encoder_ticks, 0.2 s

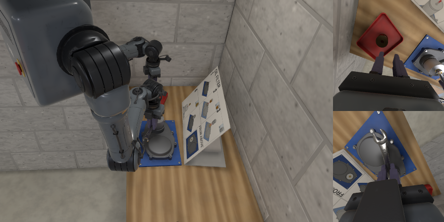R joints 4 4 -49 93 36 -95 160, 350 -26 968, 1 -5 -100, -54 84 -4, 12. L joints 17 -3 8 76 -61 -96 -141, 500 197 993, 0 0 -100, -26 -97 0, 28. Torso joints 761. Base. Camera -155 -711 1879, 47 55 -69, 80 -59 7
2090,2089,1488,3109,2462,963,3871,12,2243,2012,2140,2917,1357,953,440,28,761,0,0,2048

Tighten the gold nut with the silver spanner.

2094,2057,1460,3087,2547,957,3899,0,2243,2010,2143,2919,1356,950,439,28,760,0,0,2048
